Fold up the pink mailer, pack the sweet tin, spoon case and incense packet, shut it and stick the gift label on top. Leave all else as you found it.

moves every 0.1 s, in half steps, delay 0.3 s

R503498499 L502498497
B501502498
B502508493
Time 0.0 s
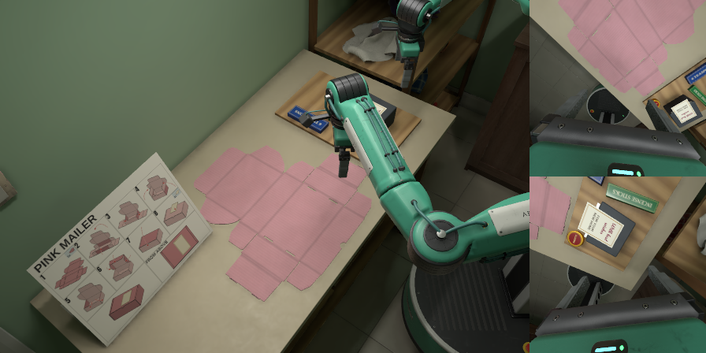C552 R587755542500600500502500600110e655706604 L532740452500600500503500600110e565699365

B504515486
B506523479
B508531473
B510539466
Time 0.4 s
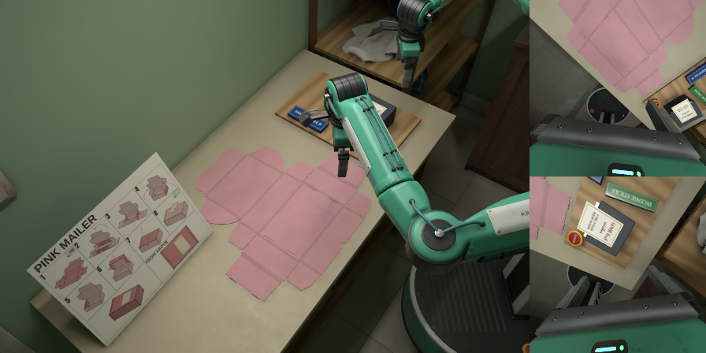C552 R587755542500600500503500600110e656706603 L531740452500600500504500600110e564699365

L502498497 B513545460
R502498497 B515551454
B517555450
B518560446
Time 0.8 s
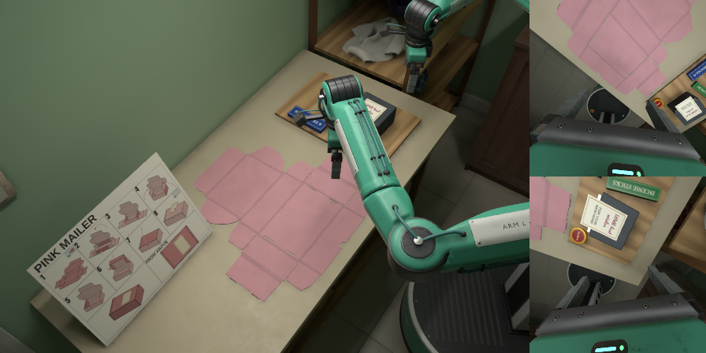C552 R592755535500600500512500599110e664707592 L528740451500600500513500599110e555699361

B519563443
B520566440
B522569437
B522571435
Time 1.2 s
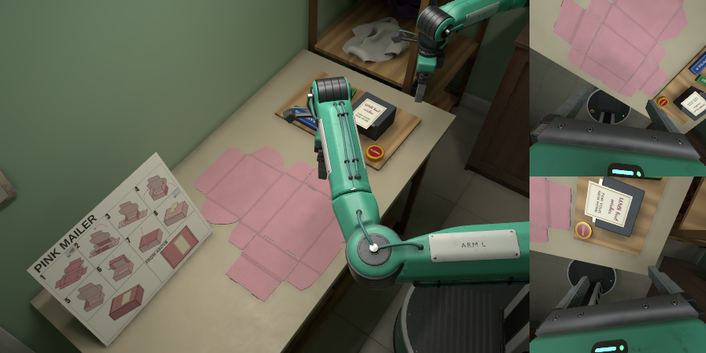C552 R598755524501600500527500596110e678707571 L522740450500600500527500596110e536699358

B522571436
B522571437
B521569438
B520565440
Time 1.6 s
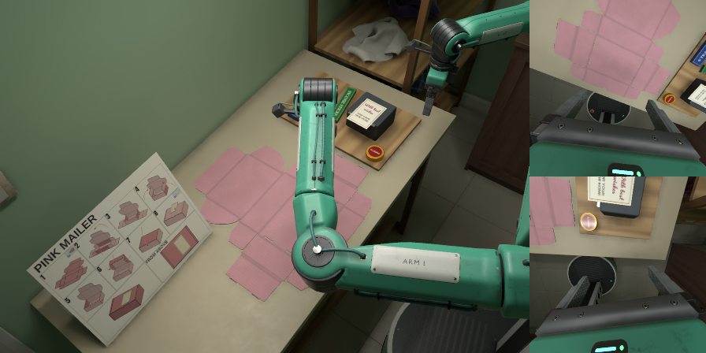C552 R603755509501600500544500590110e690707541 L515740451500600500545500589110e513699358

B519563442
B518559447
B516555451
B515550455
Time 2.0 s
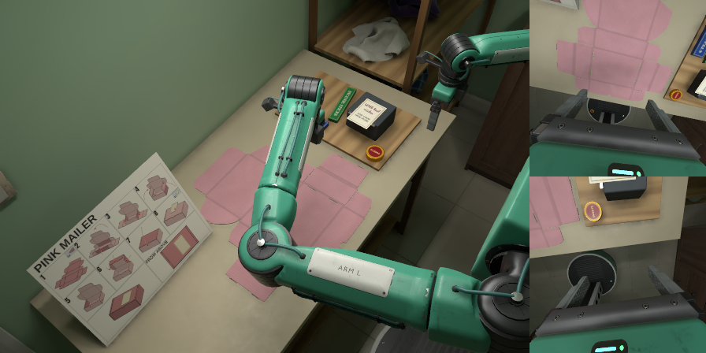C552 R606755494501600500559500580110e697706510 L508740453500600500560500580110e489699362

R501498498 B512544460
B510536467
B508529474
B506522480
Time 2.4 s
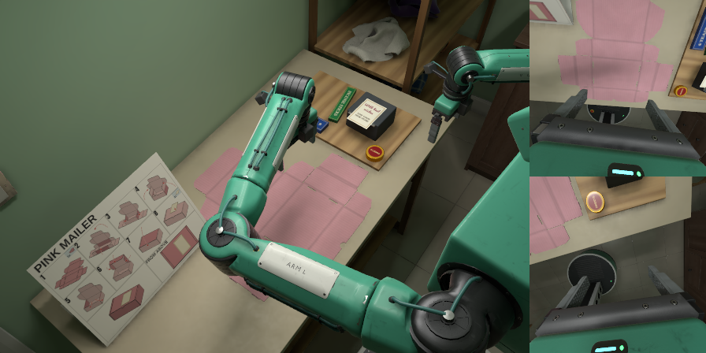C552 R606755482501600500570500571110e698706484 L503740455500600500571500571110e471699368

B504514487
B502506494
hold
hold
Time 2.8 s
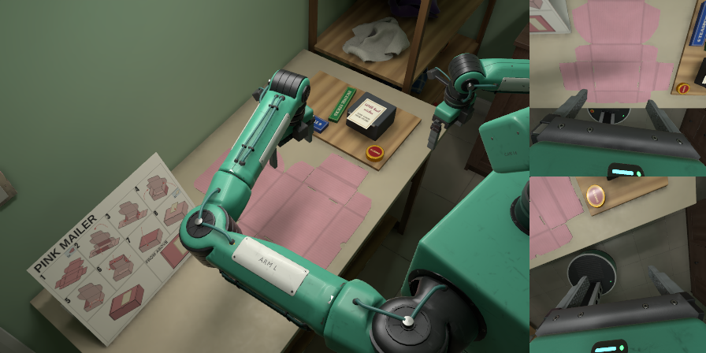C552 R605755476501600500575499566110e697706469 L501740456500600500576500565110e461699373

hold
hold
hold
R499500497 L499502497
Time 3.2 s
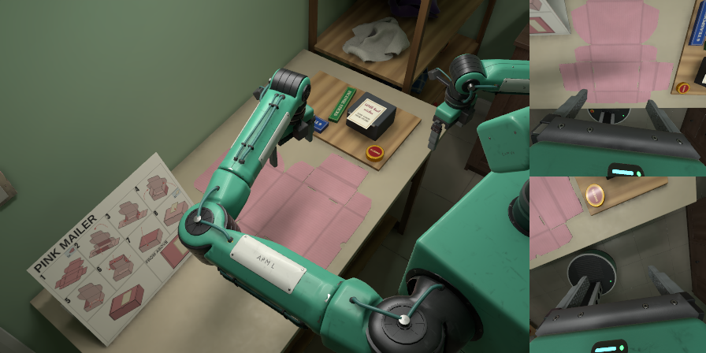C552 R606755476500600500575500566110e697706468 L501740457500600500576500565110e460699374

R501512498e497518501 L502512497e502514504
R502530497e497536501 L502528497e502532504
R500544496e497550501 L499544497e502546501
R499552497e497552501 L498552499e502550501
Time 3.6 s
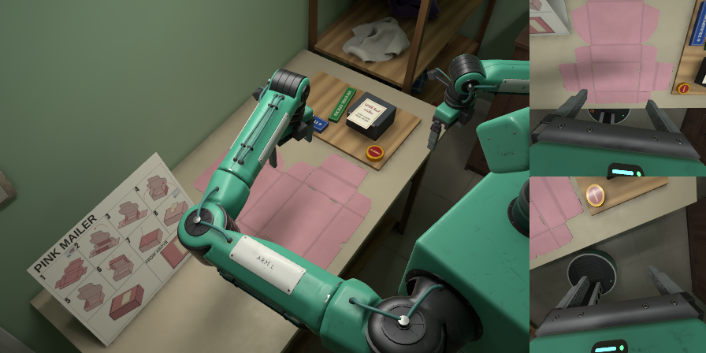C552 R605755476501600500575500566110e697706468 L501740457500600500576500565110e460699374

R499550497e497552501 L499552497e502550501
R501546498e497552501 L500548496e502548501
R501544498e497552501 L500544496e502546501
R499542497e497550501 L500540496e502546504
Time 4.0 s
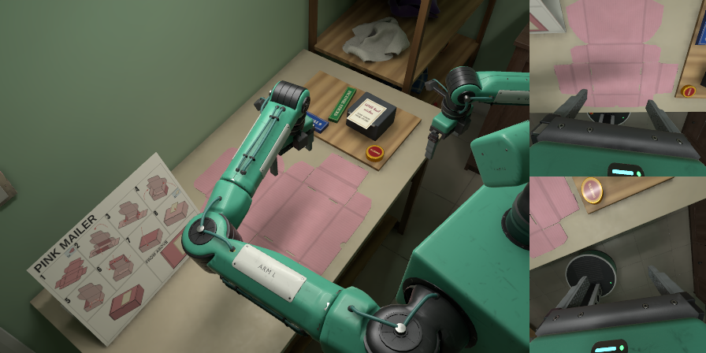C552 R605765476501600500575500566110e697714468 L501750457500600500576500565110e460708374

R499530497e496546502 L499530497e502538504
R499514497e496530502 L501514498e501524505
hold
hold
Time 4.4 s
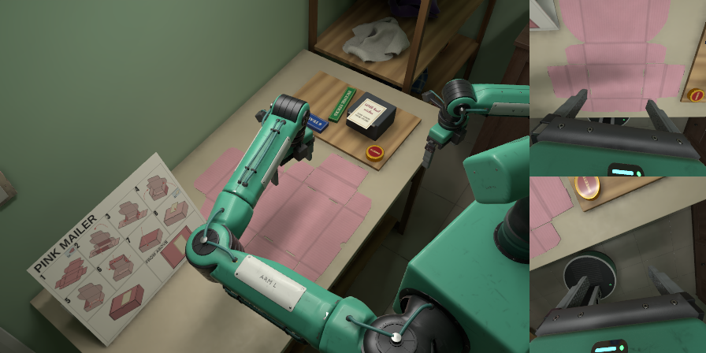C552 R605775476501600500575500566110e697724467 L501760456500600500576500565110e460718373

hold
hold
R462508509502498501460 L471522475502496501460
R423516523503494502460 L442544453504494505460
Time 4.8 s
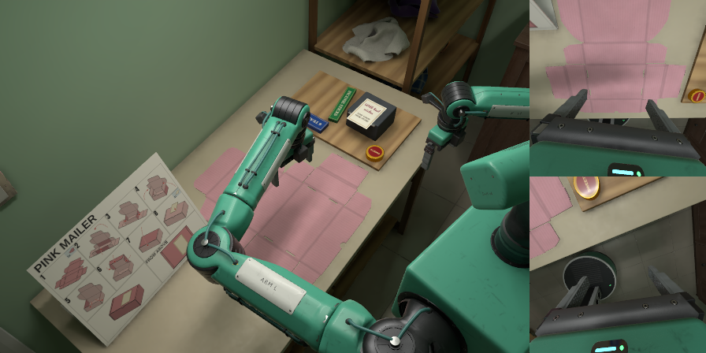C552 R605776476501600500575500566110e697727468 L501761457500600500576500565110e460720374

R399520527502494504460e397592533 L426556441504492505460
R401520528502494504460e402558534 L426552441505492503460
R405520529505494503470e406542531 L433550440504490505464
R408520528505494503500e410526532 L435550441504490505500
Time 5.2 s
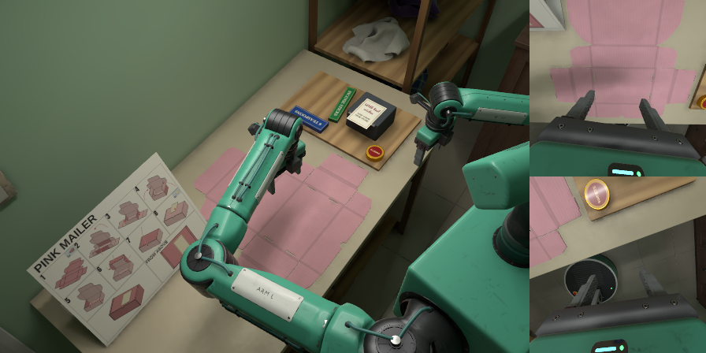C552 R595778480499600501574500568069e689738470 L494767451498600502574500567073e456723368

R405520529504494505500e411520527 L434552443504492505500
R404520530504494505500e411526518 L429552443504492505500
R402520529504492505500 L429554440504492505500
R405520529504494505500 L431552441504492505500
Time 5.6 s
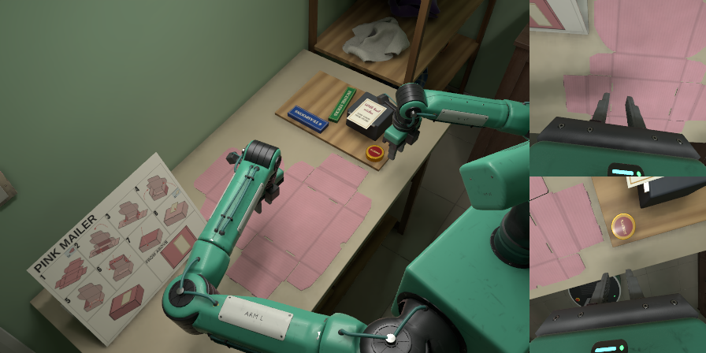C552 R575783486497600503571500570030e669747477 L479778439495600505569500572030e449728351

R405520529506494506500 L434554443504492505500
R407520530506494506500 L439560451504492505500e493514442
R407522530504494505500 L456574468503494502500e500518465
R407522530504494505500 L474582484
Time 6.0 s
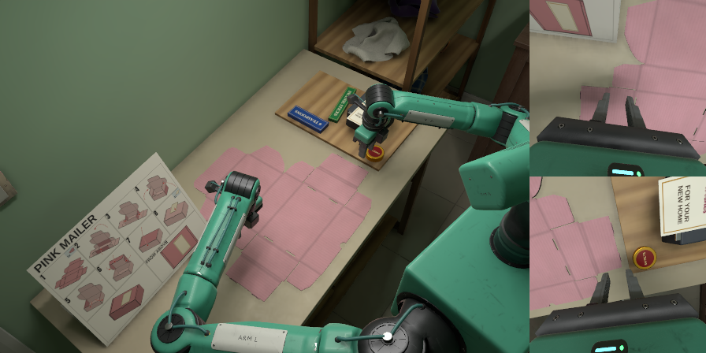C552 R555788493494600505567500574030e650752480 L464789427491599507565500576030e445732335

R407524530504494505500e410508494 L490556496
R415532528504494505500e417508489 L498520499
R438558521e439514484
R468576513503498502500e467520482
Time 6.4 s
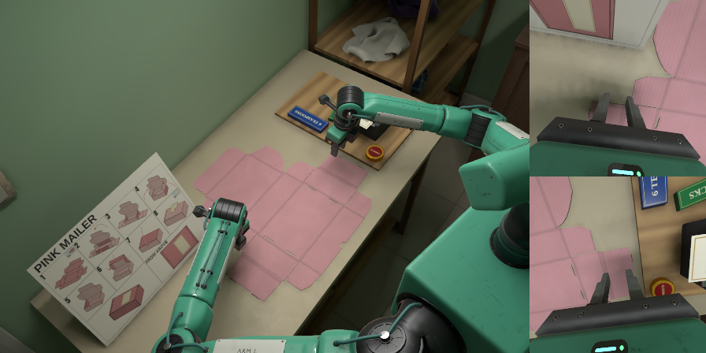C552 R535793500491599507564500577030e632754481 L456805422490599509562500578030e444736326

R490556505e485518486
R499520502
hold
hold
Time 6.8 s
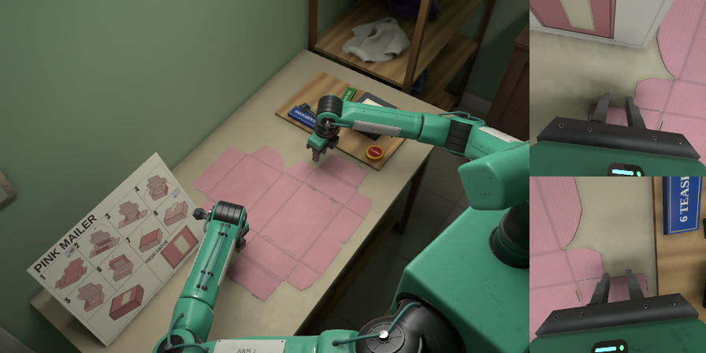C552 R523805504490599508562500579030e619757478 L456806422489599509562500578030e445737326

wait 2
R503498499 L503498499
hold
R503496499 L503496499
hold
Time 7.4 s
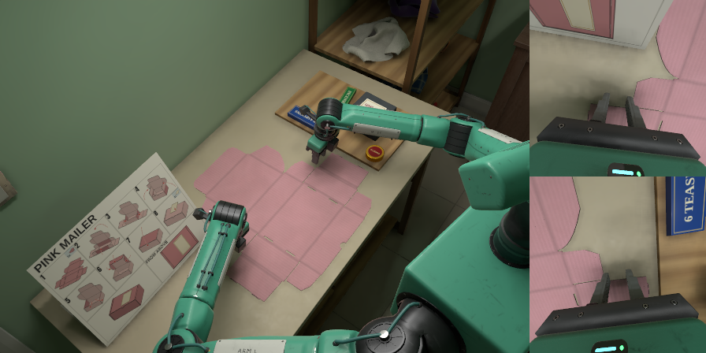C552 R523806504489599509562500579030e619758478 L456806422489599509562500578030e445737326

L503498499
hold
R501508498 L504508498
R498524499500498500500 L504524493
R497530498 L504528493
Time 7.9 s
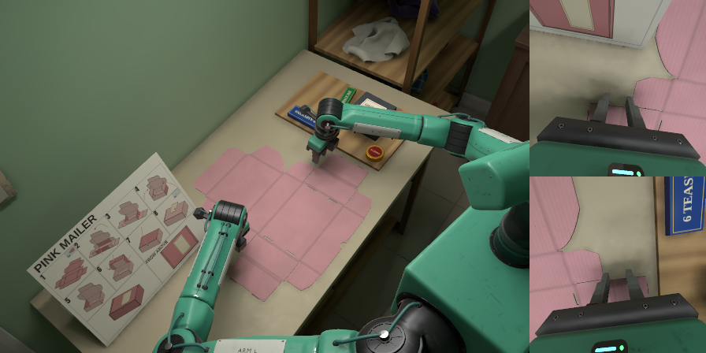C552 R523806504489599509562500579030e619758478 L456806422489599509562500578030e445737326

R498518499 L503518495
R508506491500502500500 L505506491499502502500
R523506474500506500500 L514508478499508502500
R538508460500510500500 L520508463498514499500
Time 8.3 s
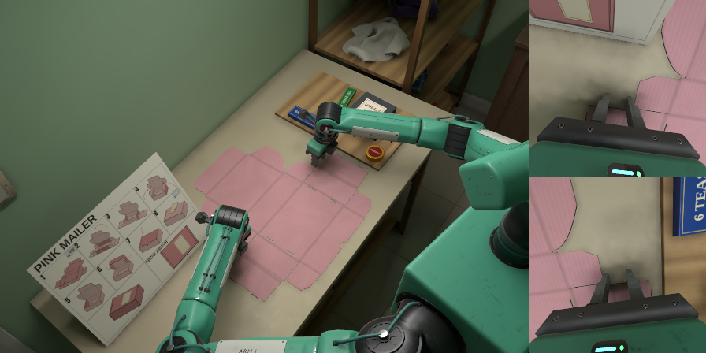C552 R523810504489599508561500579030e619759477 L457810421489599509562500578030e446739326

R546508451498510499500 L528508454497518498500
R547510447498510499500 L529508452497518498500
R545512446497510498500 L530510455498516499500
R546512448495510497500 L524510465497514498500
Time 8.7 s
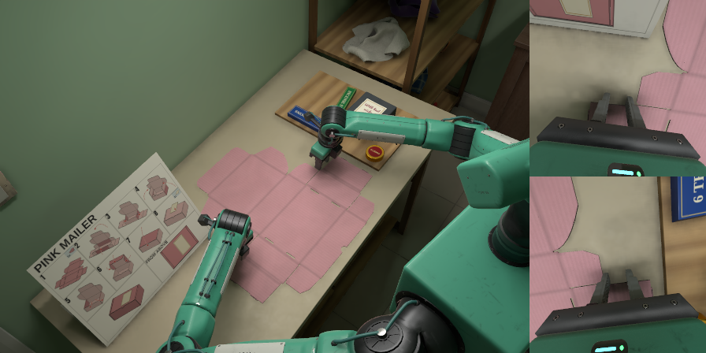C552 R526810500489599510565499576030e623760477 L458810418489599511567499574030e445739323

R546514448497510498500 L516510477
R547516447497510498500
R547516442495510497500 L509508489
R542518451494510494500
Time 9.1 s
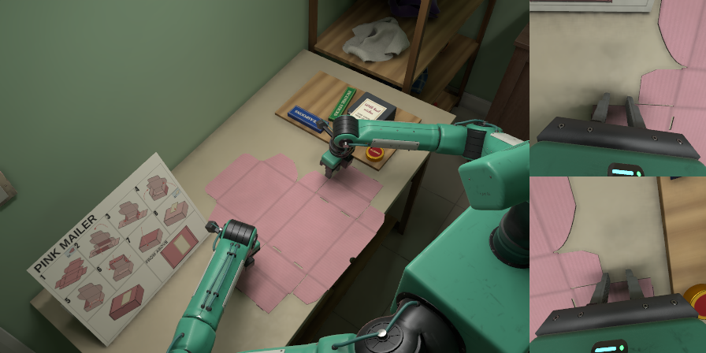C552 R534810491489599511569500572030e631762476 L462810412490599512575500566030e444738316

R527516467 L506506490
R517514480 L505506491
R511512486495500497500
hold
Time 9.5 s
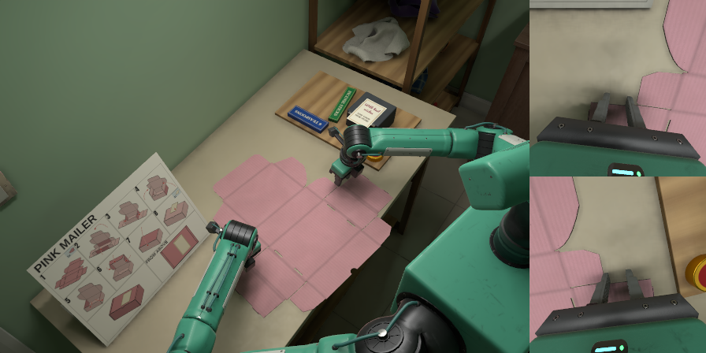C552 R540810483489599513574499567030e639763474 L463810411490599512575500566030e444738316

hold
hold
R506492506 L492486498
R502472513495500497540 L483468501497500498520
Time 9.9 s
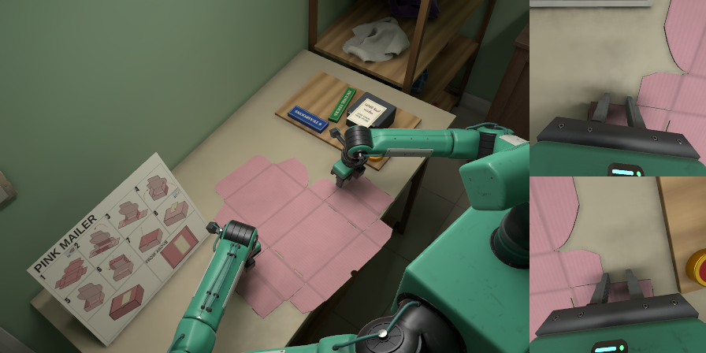C552 R541810482489599512574500567030e639764474 L463810411490599511575500566030e444738316

R483452494495502497540 L489458510490500489500
R465450458494502494540 L508466517482500480500
R460466427493500493530e437512492 L521480522479500473500
R468486415493500493500e443522482 L527492526479500473500
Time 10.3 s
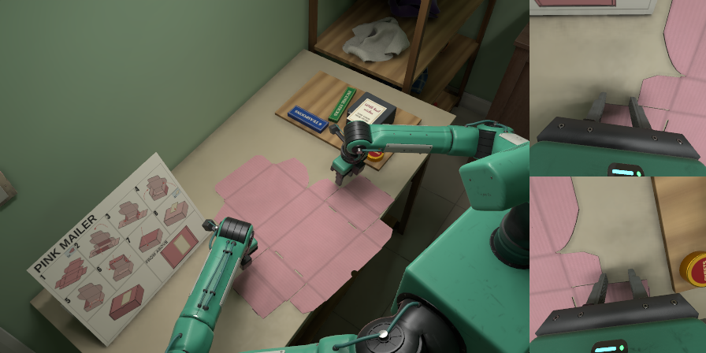C552 R541807484491599510574500567049e639762475 L460806411492599510575500566050e444737316

R471494405493500493500e446510488 L530500528479500473500
R471494405493500493500e444492499 L531500530479500473500
R472496408491500495500e444480508 L529504529479500473500
R473502411491500495500e445492497 L525504527481500474500
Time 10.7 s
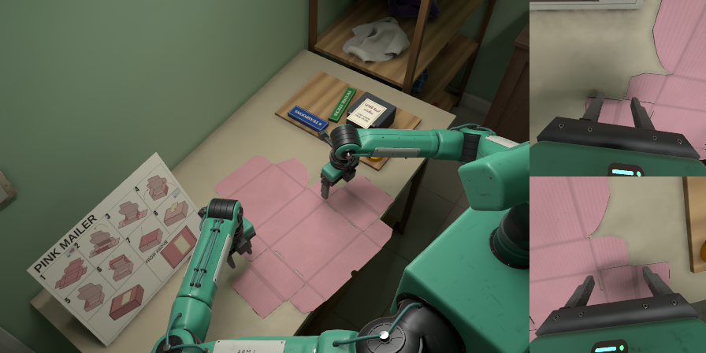C552 R533801469496600505574500567090e628764474 L464803416511599494575496566050e445736326

R477524427493502496500 L517502518488500485500
R483546447495500497500 L509498505496500495500
R493548470
R497534486 L501498498
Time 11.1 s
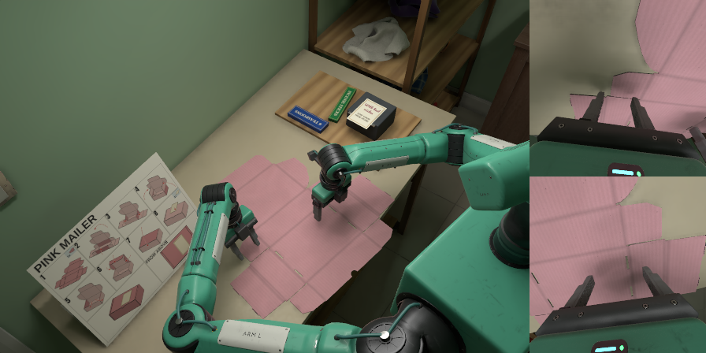C552 R527801450500600500574500567090e616762474 L470804422529594480573492567050e448739339

R499518497500500500500
R502506501
hold
hold
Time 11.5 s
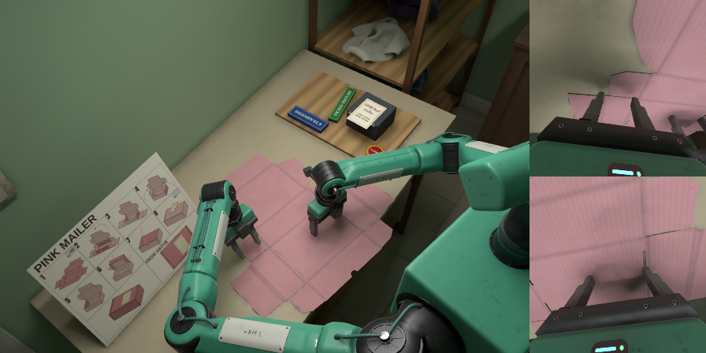C552 R525810444501600498574500567090e613766470 L470804422530593479573492567050e449739341

R502508501
R502512501
R502516501
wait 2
L503516499500502500500
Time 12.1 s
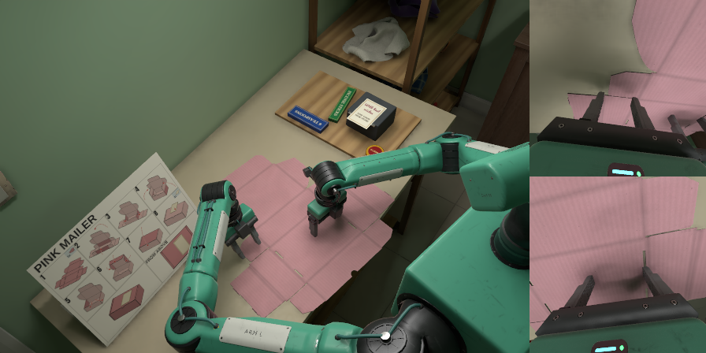C552 R525810444502600499574500567090e612766470 L470804422529593479573492567050e449739341

R502520501 L504530500500504500500
L506528501
L507518504
L511508509
